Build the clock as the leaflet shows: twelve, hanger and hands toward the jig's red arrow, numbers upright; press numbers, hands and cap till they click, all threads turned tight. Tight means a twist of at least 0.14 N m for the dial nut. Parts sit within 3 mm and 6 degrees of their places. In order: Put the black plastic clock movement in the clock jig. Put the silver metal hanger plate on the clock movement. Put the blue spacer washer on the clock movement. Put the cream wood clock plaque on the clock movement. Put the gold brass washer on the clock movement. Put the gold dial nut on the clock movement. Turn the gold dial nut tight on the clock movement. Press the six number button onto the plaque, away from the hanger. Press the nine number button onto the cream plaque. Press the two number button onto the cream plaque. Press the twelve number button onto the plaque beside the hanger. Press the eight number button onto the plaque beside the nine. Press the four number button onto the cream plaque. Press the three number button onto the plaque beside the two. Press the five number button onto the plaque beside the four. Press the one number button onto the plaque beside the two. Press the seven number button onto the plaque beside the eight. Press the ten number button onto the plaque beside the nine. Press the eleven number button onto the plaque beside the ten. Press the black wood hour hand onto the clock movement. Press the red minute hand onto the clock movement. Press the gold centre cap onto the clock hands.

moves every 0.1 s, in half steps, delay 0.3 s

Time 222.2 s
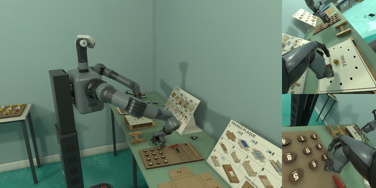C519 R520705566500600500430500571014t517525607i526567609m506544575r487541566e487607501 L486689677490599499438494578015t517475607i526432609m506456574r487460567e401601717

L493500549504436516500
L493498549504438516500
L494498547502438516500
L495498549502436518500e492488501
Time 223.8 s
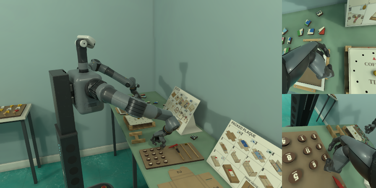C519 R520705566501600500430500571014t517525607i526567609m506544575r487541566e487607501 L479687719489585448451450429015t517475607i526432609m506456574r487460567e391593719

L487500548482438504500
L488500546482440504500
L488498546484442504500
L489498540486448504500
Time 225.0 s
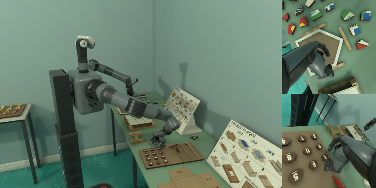C519 R520704566500600500430500571014t517525607i526567609m506544575r487541566e487607501 L475686740541571443528430434015t517475607i526432609m506456574r487460567e387594719

R500462498
R502442488500498500500
R505438475500494500500
R510470452500488500500
R513514436500486500500
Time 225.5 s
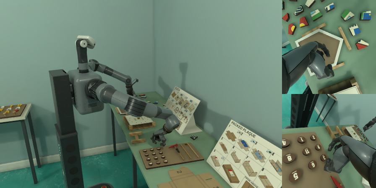C519 R520699565501600500430500571014t517525607i526567609m506544575r487541566e485602499 L475686740541571443528430434015t517475607i526432609m506456574r487460567e387594719

R510548454500490502500
R506564483
R502558500498500500500
R498542500
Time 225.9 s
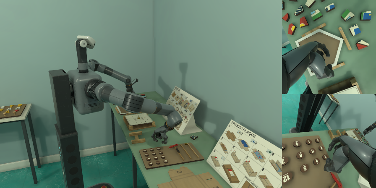C519 R522696555501600501424500565014t517525607i526567609m506544575r487541566e484602497 L475686740541571443528430434015t517475607i526432609m506456574r487460567e387594719

R498520500
R500506500
R500500500
hold
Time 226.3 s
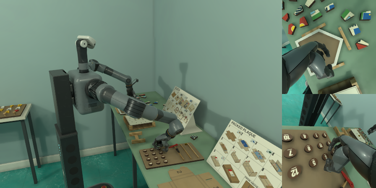C519 R522707554500600500424500565014t517525607i526567609m506544575r487541566e485608499 L475687740541571443528430434015t517475607i526432609m506456574r487460567e387594719

hold
hold
R500508500
R502518498500500502500
R502520498e507506509
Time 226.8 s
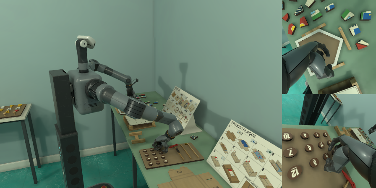C519 R522707554501600500424500565014t517525607i526567609m506544575r487541566e485608499 L475686740541571443528430434015t517475607i526432609m506456574r487460567e387594719

R500516500e505506507
Re500506502
hold
hold
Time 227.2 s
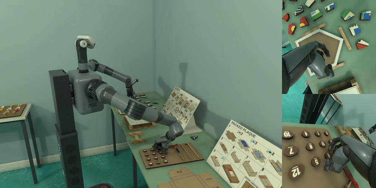C519 R523710554500600500424499565014t517525607i526567609m506544575r487541566e486610501 L475686740541571443528430434015t517475607i526432609m506456574r487460567e387594719

hold
hold
R500502500
R500504500
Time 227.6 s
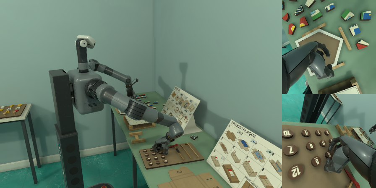C519 R523711554500600500424500565014t517525607i526567609m506544575r487541566e486610501 L475686740541571443528430434015t517475607i526432609m506456574r487460567e387594719

Ri500501501
hold
hold
R500502500t500505501i499496501
R500500500t500505500
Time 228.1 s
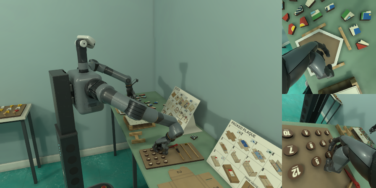C519 R523711554500600500424500565014t517525607i526567608m506544575r487541566e486610501 L475686740541571443528430434015t517475607i526432609m506456574r487460567e387594719

R500500500t500499500i499495500
Rt501499499i500499499
Rt501502498i500497498m500500499r500500499
R500500500t501507498i500496498m500500497r500500497
R500492500
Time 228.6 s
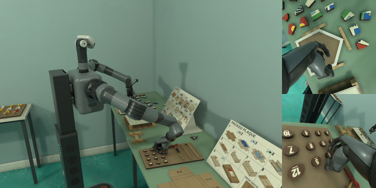C519 R522711554500600500424499565011t517526608i526564609m506544575r487541566e486610501 L475686740541571443528430434015t517475607i526432609m506456574r487460567e387594719

R500484500t501506499i500495498m500500497r500500497
R500468500i500494498m500500497r500500497
R498452502m500500497
R492428515m500500497r500500497
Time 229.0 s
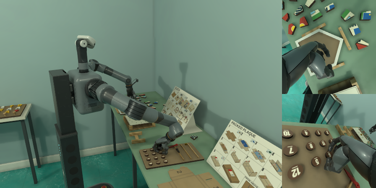C519 R523710554500600500424500565010t517528607i526564609m506544572r487541564e486609500 L475686740541571443528430434015t517475607i526432609m506456574r487460567e387594719

R483414535
R465438567m500500497r500501497
R449472598500498502500e514498512
R443492613m500500497r500501498e524518525
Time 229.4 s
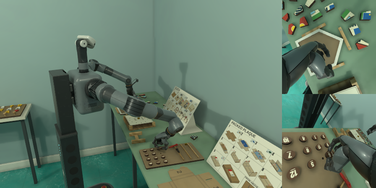C519 R522697556500600500424500565010t517528607i526564609m506544568r487541560e484601497 L476686740541571443528430434015t517475607i526432609m506456574r487460567e387594719

R445498615502498502500e526532531
R441500615e530538538
R443500613502498500500m500501498r500501499e530540542
R441498615502498500500e531542550
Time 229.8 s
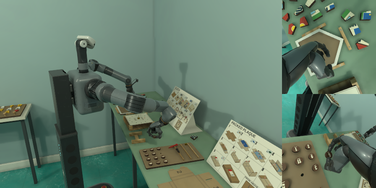C519 R511691577499600500423499564010t517528608i526564609m506544565r487542558e488604502 L475686740541571443528430434015t517475607i526432609m506456574r487460567e387594719

R441498615502498502500e533542560
R443498615
R443500615
R443500613502498502500
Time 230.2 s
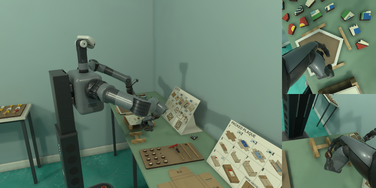C519 R498691602499600500422499563010t517528608i526564609m506545563r486543557e495613513 L475686740541571443528430434015t517475607i526432609m506456574r487460567e387594719

R443498613
R441498613e515530597
R443498613502498500500e510524602
R445500613e500524605
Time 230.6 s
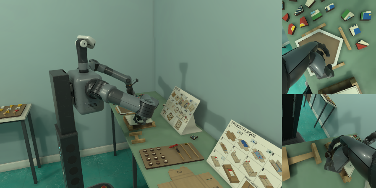C519 R486691627497600501421498561010t517528608i526564609m506545563r486543556e500622532 L475686740541571443528430434015t517475607i526432609m506456574r487460567e387594719

R447502610502498502500e492522604
R452514593
R463528570
R481538539
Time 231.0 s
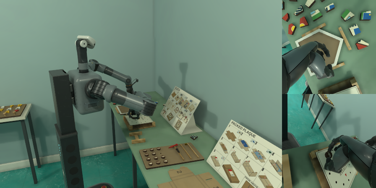C519 R473691652497600500420497560010t517528608i526564609m506545563r486543556e501627556 L475686740541571443528430434015t517475607i526432609m506456574r487460567e387594719

R496542515
R502528500
hold
hold
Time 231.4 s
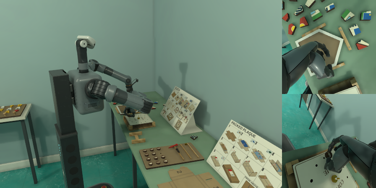C519 R466697665497600501420497560010t517528608i526564609m506545563r486543556e497632566 L475687740541571443528430434015t517475607i526432609m506456574r487460567e387594719

hold
R502506500502500500500t501507498i500493497
R502512498t501508497i500492496
R500512500t501509497i499491496
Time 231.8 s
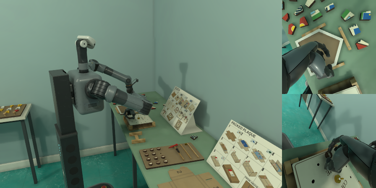C519 R467700665497600501420496560010t517528608i526564609m506545563r486543556e497633566 L475686740541571443528430434015t517475607i526432609m506456574r487460567e387594719

R498510502
R499506504
R499504504
R500504500
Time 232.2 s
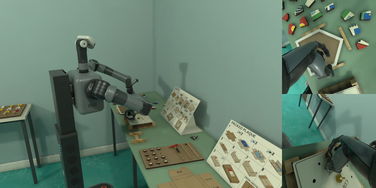C519 R467702665497600502420496560010t516528607i526564609m506545563r486543556e496634566 L475686740541571443528430434015t517475607i526432609m506456574r487460567e387594719

R501506496
R501510496
R500512500
R500508502
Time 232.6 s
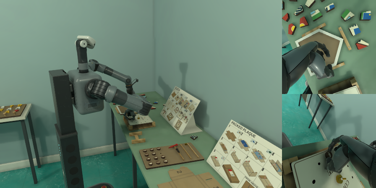C519 R467702666497600502420496560009t516528607i525564609m506545563r486543556e496634566 L475686740541571443528430434015t517475607i526432609m506456574r487460567e387594719

R500510500
hold
hold
R500504500t501504499i500495498
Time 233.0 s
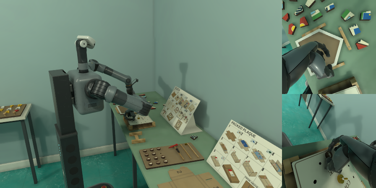C519 R467703666497600502420496560009t516528607i525564609m506545563r486543556e496635567 L475686740541571443528430434015t517475607i526432609m506456574r487460567e387594719

R500500500t500500501i500499500
Rt500499500i500501500
R500498500t500498500i500502500
R500494500t500497501i500502500
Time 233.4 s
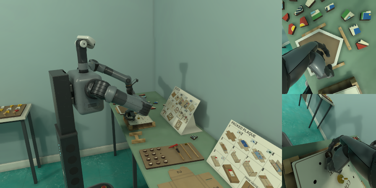C519 R467703666497600502420496560010t516528607i526564609m506545563r486543556e496635567 L475687740541571443528430434015t517475607i526432609m506456574r487460567e387594719

R500486500t500497501i500502500
R498478500497500496500t500498500
R498478500497500492500i500502500m500499504r500499504
R498486500t501500500m500500506r500499505
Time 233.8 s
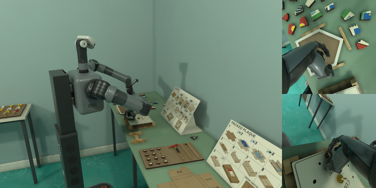C519 R467702666497600502420496560014t516525608i526567609m506545563r486543556e496634566 L475686740541571443528430434015t517475607i526432609m506456574r487460567e387594719

Rt501500500m500501507r500499505
Rm500500506r500499505
Rm500500505r500499505
Ri500499500m500499504r500499504
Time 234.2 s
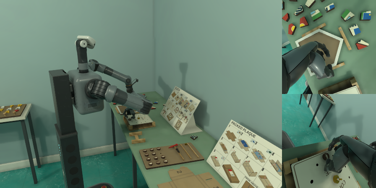C519 R466699666500600501420500560016t517524608i526569609m506544569r487542561e497632567 L475686740541571443528430434015t517475607i526432609m506456574r487460567e387594719

R500510498t500501500
R500518498498500500500
R500520498m500500501r500500501
R500514500e499500504
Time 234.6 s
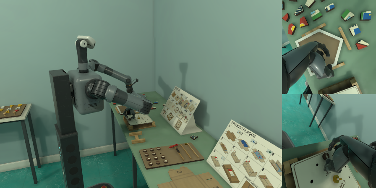C519 R467700665500600501420500560015t517524607i526568609m506544574r487540566e497632567 L475686740541571443528430434015t517475607i526432609m506456574r487460567e387594719

R498508500e501496504
hold
hold
hold
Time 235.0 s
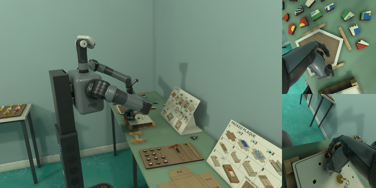C519 R466703665500600500420500560014t517525607i526568609m506544575r487540567e496633568 L475686740541571443528430434015t517475607i526432609m506456574r487460567e387594719

Rt500504500i499495500
hold
Rt500501500i499495500
Ri500499499
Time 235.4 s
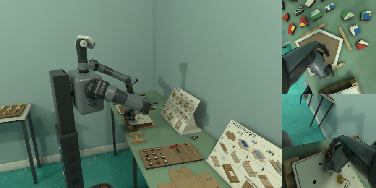C519 R466703665500600500420500560013t517526607i526567609m506544575r487540567e496633568 L475686740541571443528430434015t517475607i526432609m506456574r487460567e387594719

R500500500t501502499i500497498m500500498r500500498
Rt502506498i500496497m500500497r500500497
Rt501506498i499495498
Rt501506498i500494498m500500497r500500497
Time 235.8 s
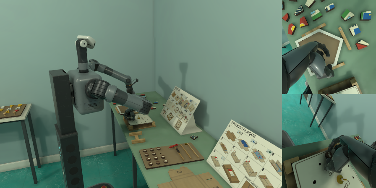C519 R466703665500600500420500560011t517526608i526564609m506544575r487540567e496633568 L475686740541571443528430434015t517475607i526432609m506456574r487460567e387594719

Rm500500497r500500497
Rm500500497r500500497
Rm500500497r500500497
R500500500500498500500
